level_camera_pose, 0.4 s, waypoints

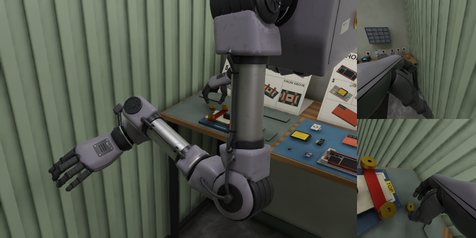R 151 719 1533, -9 98 18, -99 -12 12, 37, tips 15 21 124, 23 73 125, 5 73 125, -11 40 66, -27 38 59. L -267 567 810, -58 78 22, 63 26 73, 96, tips 15 12 123, 26 -105 124, 5 -106 125, -16 -106 122, -40 -102 103. Base. Camera 1630, 0 47 88, 100 1 0
R538680633491598518401488512037t500500500i500500500m500500500r500500500l500500500 L433642453442578522563526573096t500500500i500500500m500500500r500500500l500500500 B500500500

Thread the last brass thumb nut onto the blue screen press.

R536684636500600500401500514037m500499500r500500499l500500499
